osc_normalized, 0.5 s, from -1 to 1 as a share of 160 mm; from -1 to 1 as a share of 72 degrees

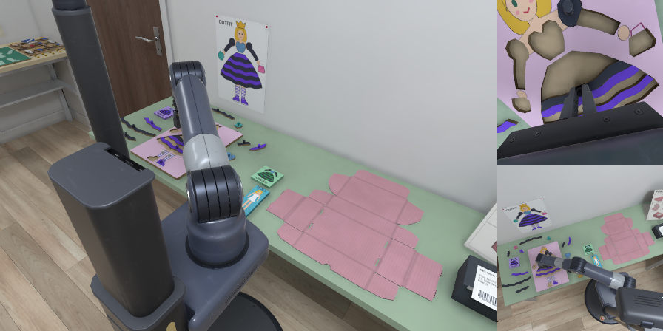R 438 515 27, 0 0 -100, -25 -97 0, 10. Base. Camera -304 -357 763, 64 46 -61, 60 -80 2

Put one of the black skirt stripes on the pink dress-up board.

[-0.004, 0.001, -0.006, -0.002, 0.001, 0.000, 0.54, 0.000, 0.000, 0.000]
